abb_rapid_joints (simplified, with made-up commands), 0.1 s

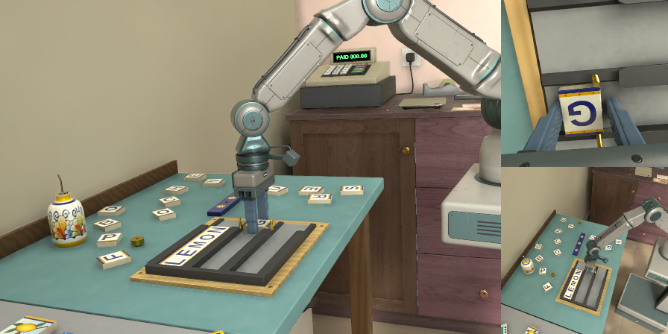R joints -38 45 2 88 -2 47 33, 506 369 21, 0 0 -100, -15 99 0, 49. Torso joints 561. Base. Camera -84 1309 398, 52 -82 -22, -85 -52 -8
MoveAbsJ [-38.2,45.1,2.2,87.5,-2.4,47.4,32.7], v10, fine, tool0;
g_MoveTo 48.6;
Set_torso [560.6];
Set_base [0.0,0.0,0.0];

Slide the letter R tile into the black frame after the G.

MoveAbsJ [-40.8,47.2,2.2,83.1,-2.3,49.7,35.1], v200, fine, tool0;
g_MoveTo 55.6;
